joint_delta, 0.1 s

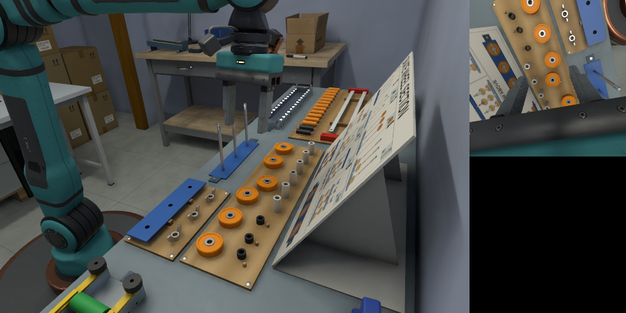R joints -9 1 91 -10 91 -70, 653 56 180, -3 -17 -98, -98 19 0, 63. Camera 869 -404 397, -41 77 -49, 90 43 -6

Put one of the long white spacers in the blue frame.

R444509516472449355494
